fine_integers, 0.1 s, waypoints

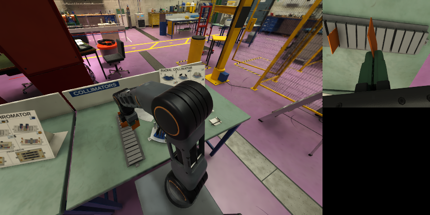R 424 115 175, 0 0 -100, -96 -27 -1, 1. Base. Camera 13 130 674, 63 -32 -71, -45 -89 0
42434,11529,17500,-24994,18932,-20,69,0,0,0

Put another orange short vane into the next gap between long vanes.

38712,4385,17582,-28077,14103,-20,37,-32,-4,10
